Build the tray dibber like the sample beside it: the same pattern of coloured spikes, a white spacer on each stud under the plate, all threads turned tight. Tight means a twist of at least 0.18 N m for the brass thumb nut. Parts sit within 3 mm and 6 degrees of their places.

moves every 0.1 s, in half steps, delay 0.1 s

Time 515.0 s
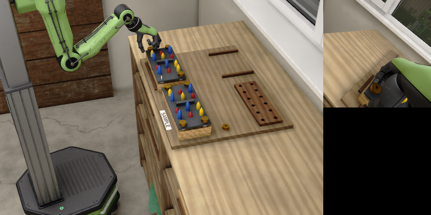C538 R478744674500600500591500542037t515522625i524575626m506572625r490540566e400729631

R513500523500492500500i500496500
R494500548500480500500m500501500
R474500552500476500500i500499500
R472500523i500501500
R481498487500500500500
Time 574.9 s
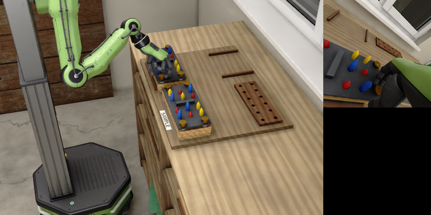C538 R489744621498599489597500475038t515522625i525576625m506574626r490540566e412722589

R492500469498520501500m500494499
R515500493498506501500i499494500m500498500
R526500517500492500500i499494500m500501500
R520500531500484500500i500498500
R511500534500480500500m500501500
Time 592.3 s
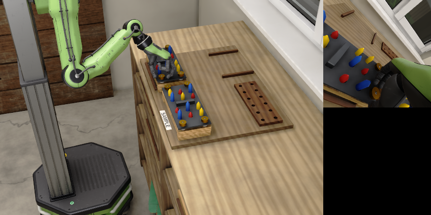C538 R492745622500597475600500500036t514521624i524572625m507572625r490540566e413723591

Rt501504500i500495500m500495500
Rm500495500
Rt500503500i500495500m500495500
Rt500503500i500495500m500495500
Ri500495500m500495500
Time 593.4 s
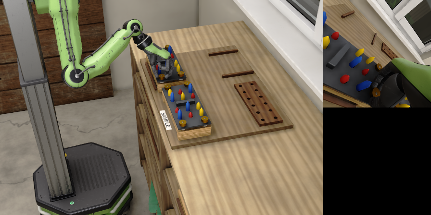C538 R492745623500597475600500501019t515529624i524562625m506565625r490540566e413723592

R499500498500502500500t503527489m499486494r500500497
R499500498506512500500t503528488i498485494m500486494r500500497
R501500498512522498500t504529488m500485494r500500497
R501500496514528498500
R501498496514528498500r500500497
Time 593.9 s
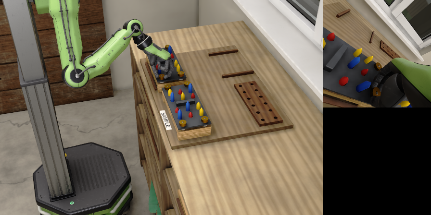C538 R492745622498598481600500490016t514531624i525560625m506563625r490540561e413723591

R501498496514528498500
R501500496514528498500
R501500496515528495500t508529488m499485493r500501498
R500498494515530495500
R498498494515528495500t511529488i496487495m499484493
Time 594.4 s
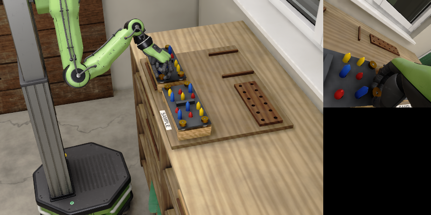C538 R492745622499600495594500465015t510531623i525559624m506564625r490541557e414723591

R498500494515528493500t512529488r500501499
R498500494516528491500
R496500493518526490500
R496500493517524488500
R494500494517522488500
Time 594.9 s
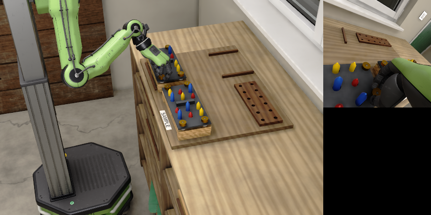C538 R493745622507599510583500444014t516532624i524559625m506564625r490542556e412721587

R494500494512514492500
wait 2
Rt505522492i497490496m499488495r500501500
Rt502508498i499497499m500496499
Rt500499500i500501500m500501500r500499500
Rt500498500i501502500m500502500r500499500
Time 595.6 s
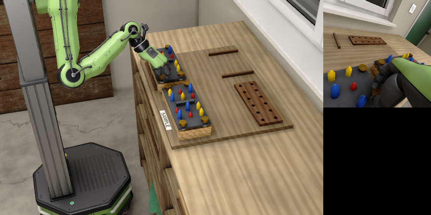C538 R492745622513598516578500438017t516530624i524560625m507565625r490543556e410720585

Rt500497500i500503500m500503500
Rt500497500i500503500m500504500
Rt499492500i500510500m500507500r500499504
Rt499494500i500511500m500504500r500499505
R501500502500500500500i499508500r500498506
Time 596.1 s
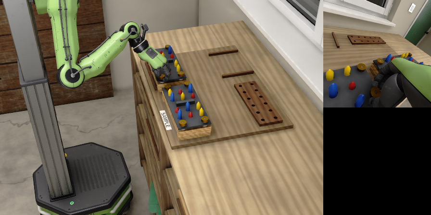C538 R492745622512598516578500437033t515523624i525570625m507572625r490541559e410720585

Ri499502500r500499506
hold
R500498500
Ri500499500r500500501
Rr500500501
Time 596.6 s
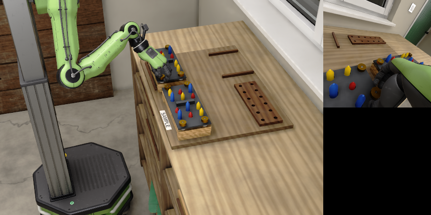C538 R492745622512598516578500437035t515522624i524572625m507572625r490540566e410720585

hold
R500500500498498501500
R502500501492490507500
R503500503483480514500
R503500503479474515500
R501500504481472512500
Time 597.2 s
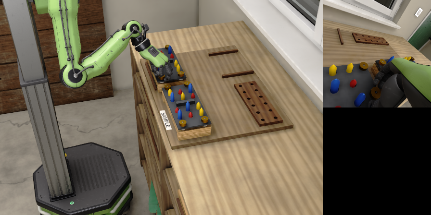C538 R492745622502600505586500450035t515522624i524572625m507572625r490540566e413722589

R501500504482470510500
R501500504481468508500
R501500504483468507500
R501500504483468505500
R499500504482468503500
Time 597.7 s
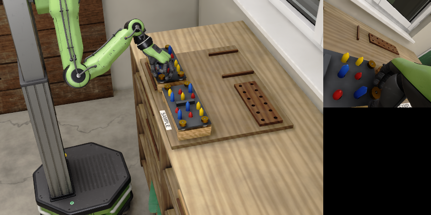C538 R492745622497599489597500474035t515522624i524572625m507572625r490540566e414723591

R499500504484468503500
R499500504484468503500
R499500502485470500500
R499500502490482501500
R498500501496494501500
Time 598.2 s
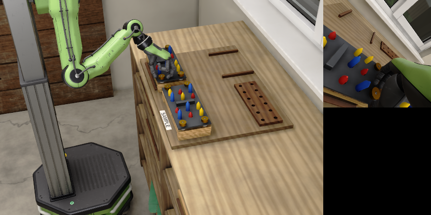C538 R492745622500597475600500500035t515522624i524572625m507572625r490540566e413723591

hold
hold
Rt500503500i500497500m500496500
Rt500504500i500496500m500495500
Ri500496500m500495500
Rt500503500i500496500m500495500
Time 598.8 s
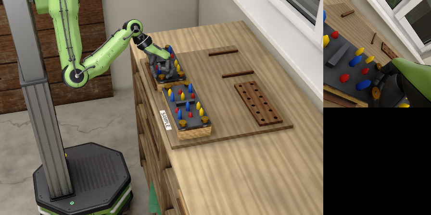C538 R492745622500597475600500500028t515525624i524568625m507567625r490540566e413723591

Rt500503500i500496500m500495500
Ri500496500m500495500
Rt500503500i500496500m500500499
Rt500503500i500496500m500500499
Rt500503500i500495500
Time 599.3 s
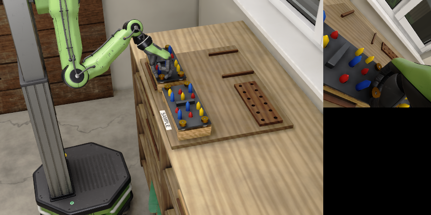C538 R492745622500597475600500500021t515528624i524564626m507565625r490540566e413723591

Rt500505499i499497499m499495499
Rt501517495i498492497m499489497r500501498
Rt503528489i498486494m499484493r500500497
R498500501502502499500t502522492i498489496m500489495
R500500500506512500500t502520493i498491497m500490496r500500497
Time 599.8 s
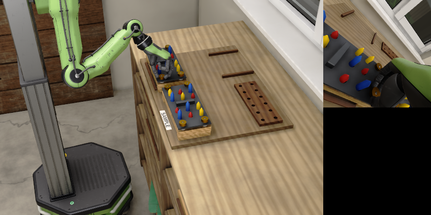C538 R492745622500597476600500500016t515531624i524562625m506562625r490540563e413723591

R501500498510522499500t502520493i498490497m500489496r500500497
R501500498514526498500t503519494i498490497m500490496
R501500498514528498500t504522492i498489496m499488495r500500497
R501500496514530498500t506525490i498488496m499486494
R499500496514528498500t507528488i498486495m499485493r500501497
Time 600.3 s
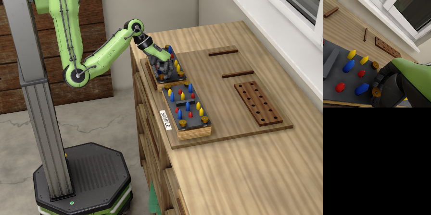C538 R492745622497599488597500477016t512531623i524562625m506562625r490540559e414723591

R499498496513528496500
R499498496515528493500r500501498
R499498496515528493500t510528489r500501499
R499498496515528493500
R497500497516526491500t512528489r500501499
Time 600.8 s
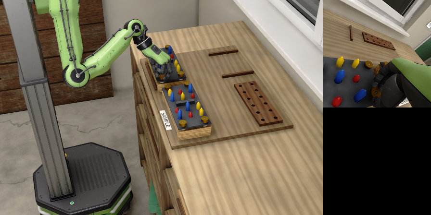C538 R492745622502600504587500451015t509531623i525560625m506562625r490542557e414722590

R497500497517524488500
R497500497517524488500t514528488r500501499
R497500497517522488500
R498500499510514493500
Rt516528488i496486494
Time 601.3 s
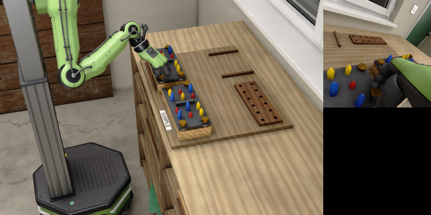C538 R492745622512598515578500438015t509532623i525561625m506563625r490543556e410720585

hold
R500500500500502500500
Rt512521493i498489496m499488495
Rt505507499i499496499m500496499
Rt500499500i500501500m500501500
Rt500498500i500502500m500502500
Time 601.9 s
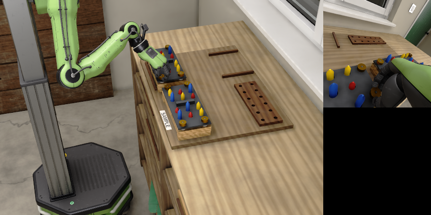C538 R492745622512598515578500438018t508530623i524563625m506564625r490543556e410720585

Rt501497500i500503500m500503500
Rt501496500i500504500m500504500
Rt504492501i500508500m500507500r500498504
Rt504493501m500505500r500499505
Rt504496501r500500507
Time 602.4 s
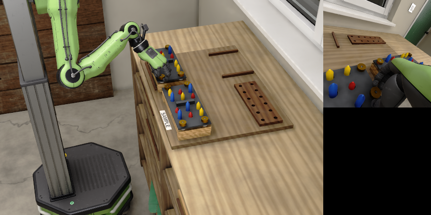C538 R492745622512598515578500437033t512523624i524570625m506571625r490541559e410720585

Rt503499500i499501500r500499506
Rt502500500r500499505
hold
Rr500499502
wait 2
R501478502500506500500
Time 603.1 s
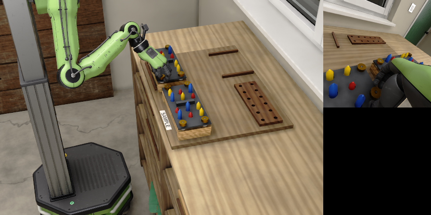C538 R492745622512598515578500437035t514522624i523572625m506572625r490540566e410720585

R504458501498512501500
R519458507493504504500
R533468511488492510500
R535480512485480513500
R528490510485474511500
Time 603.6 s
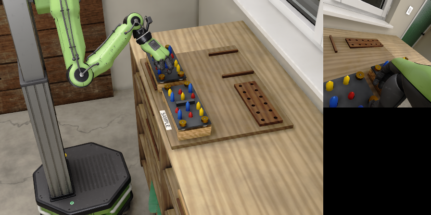C538 R496736623508599510578500437035t514522624i523571625m506572625r490540566e422723593

R523498506485472511500
R520498504484472509500
R519498507485472507500
R517498507485470507500
R517498507485470507500
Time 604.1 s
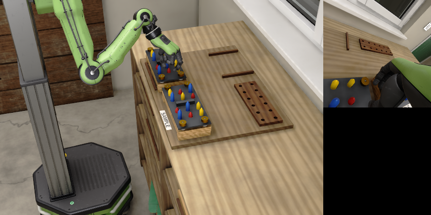C538 R502736624498600496591500460035t514522624i523571625m506572625r490540566e428724598

R517498507485470505500
R517498507487470504500
R519498509486470502500
R524500509486470502500
R526502511486472502500
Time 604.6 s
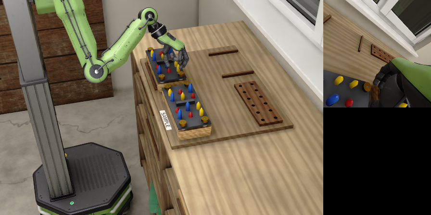C538 R508735626498598480599500490035t514522624i523571625m506572625r490540566e432724602

R523516507492478500500
R518530505498486499500
R509524503
R502508501500498500500
hold
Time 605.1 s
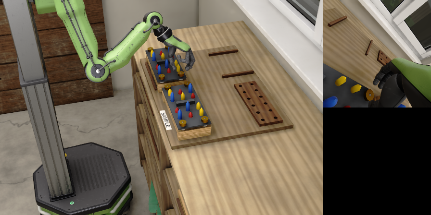C538 R512739627500597475600500501035t514522624i523571625m506572625r490540566e431725604

hold
R498510501
R498520499500498500500
R498526499500496500500
R500524500
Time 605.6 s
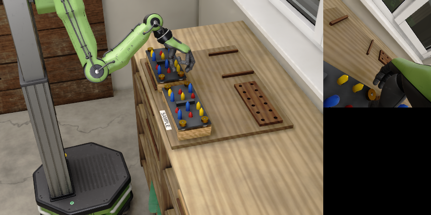C538 R512742627500597475600500502035t514522624i523571625m506572625r490540566e429726604

R499516502500498500500
hold
hold
R500498500
hold
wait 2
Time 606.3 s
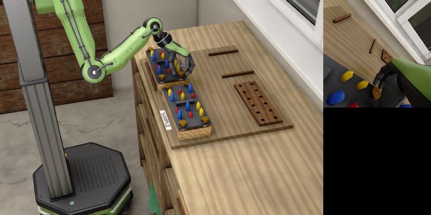C538 R511745627501597475600500504035t514522624i523571625m506572625r490540566e428726604

R502498499
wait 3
Rt501504500i500496500m500495500
hold
Ri500496500
Rt500503500i500496500m500495500
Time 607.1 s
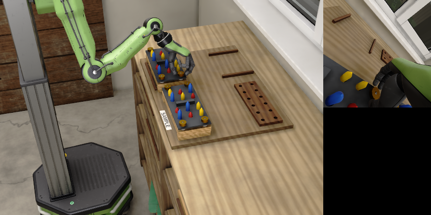C538 R512745627501597475600500504028t515525624i523568625m506568625r490540566e428726604

Ri500496500
Rt500503500i500496500m500495500
Rt500503500i500496500m499500500
Rt500503500i500495500m500501500
Rt499500500i500499500m500498499
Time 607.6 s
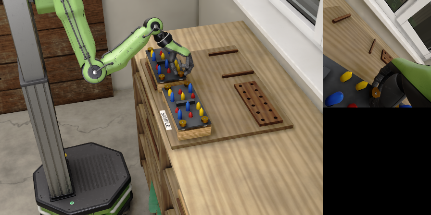C538 R512745627501597475600500504021t515528624i524563626m506564625r490540566e428726604

Rt501511497i499495498m500492497r500500498
Rt502521493i498490496m499488495r500500497
Rt502519494i499491496m500490496
R500500500504506499500t502521493i499490497m500490496r500500497
R500498500510518499500r500500497
R501498498515526500500t502521493
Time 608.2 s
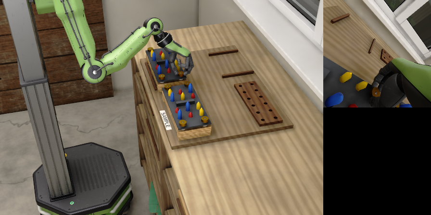C538 R512745627499598480600500495017t514530624i524561625m506563625r490540561e428726604

R501498498516530499500t503522492i498490496m499488495r500500497
R501498498516530497500t504521493i498491497m499489496
R501500496518530497500t506523491i498490496m499488495r500501497
R501498496517530495500t507526490i497489496m500487495
R499498496517528495500t509529488i497488495m500486494r500501498
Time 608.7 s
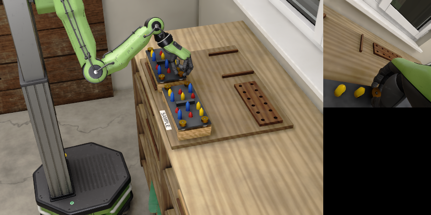C538 R512745627498600495596500471016t512531623i524560625m506562625r490541558e429725603

R499498496517528493500i497487495r500501498
R499500496517528493500
R499500496517528493500t511529488r500501499
R499500496518528490500
R499500496519526488500
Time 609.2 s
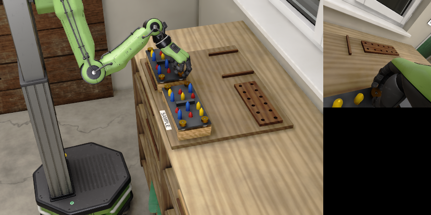C538 R512745626508599512584500446016t510531623i524561625m507563625r490542556e427725600

R497500497519526486500t513529488r499501500
R499500496515520489500
Rt514529488
hold
Rt515529487i497486494m498485493
